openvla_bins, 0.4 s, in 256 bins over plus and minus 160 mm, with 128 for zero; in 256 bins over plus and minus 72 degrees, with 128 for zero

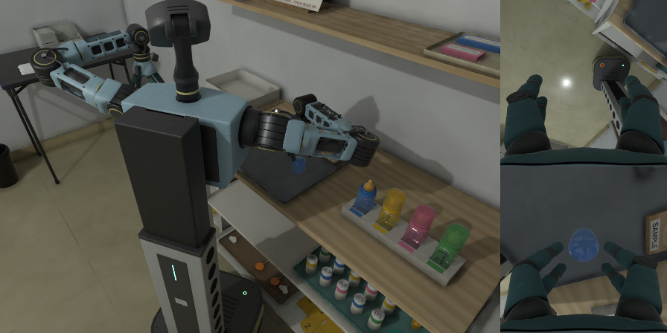R 198 -51 1360, 0 78 62, 93 -23 29, 56, tips 18 -36 131, 19 36 131, -19 36 131, -19 -36 131. L -393 -288 1330, 0 78 62, 94 21 -27, 112, tips 19 66 131, 19 -66 131, -19 -66 131, -19 66 131. Base. Camera 893, 0 -78 -62

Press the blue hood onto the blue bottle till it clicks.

128 147 144 128 128 128 127 128 128 128 128 128 128 128 128 128 128 128 128 128 128 128 128 128 128 255 128 128 128 128 128 128 128 128 128 128 128 128 128 128 128
